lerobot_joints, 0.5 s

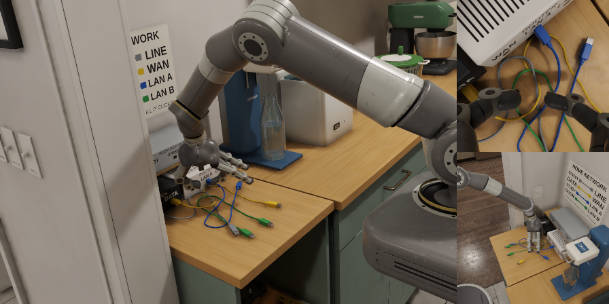R joints -29 53 -32 84 2 44 118, 747 14 62, 22 -26 -94, -63 -78 7, 28, tips 0 -27 158, 30 124 157, 0 25 160, -30 124 157. Torso joints 846. Base. Camera -203 773 662, 68 -62 -38, -70 -71 -10
{"j1.pos": -28.5, "j2.pos": 52.9, "j3.pos": -31.7, "j4.pos": 84.1, "j5.pos": 1.5, "j6.pos": 43.9, "j7.pos": 117.7, "grip.pos": 18, "thumb_x.pos": 0.0, "thumb_y.pos": -26.7, "thumb_z.pos": 157.8, "index_x.pos": 30.3, "index_y.pos": 124.2, "index_z.pos": 157.5, "middle_x.pos": 0.0, "middle_y.pos": 24.6, "middle_z.pos": 160.1, "ring_x.pos": -30.3, "ring_y.pos": 124.3, "ring_z.pos": 156.7, "t1.pos": 845.6, "forward.pos": 0.0, "left.pos": 0.0, "turn_left.pos": 0.0}

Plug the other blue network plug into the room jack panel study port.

{"j1.pos": -27.9, "j2.pos": 58.2, "j3.pos": -37.5, "j4.pos": 78.8, "j5.pos": 1.6, "j6.pos": 53.7, "j7.pos": 130.6, "grip.pos": 19, "thumb_x.pos": 0.0, "thumb_y.pos": -26.9, "thumb_z.pos": 157.9, "index_x.pos": 30.3, "index_y.pos": 125.0, "index_z.pos": 157.0, "middle_x.pos": 0.0, "middle_y.pos": 24.7, "middle_z.pos": 160.1, "ring_x.pos": -30.3, "ring_y.pos": 124.1, "ring_z.pos": 156.9, "t1.pos": 846.9, "forward.pos": 0.2, "left.pos": 0.0, "turn_left.pos": 0.0}
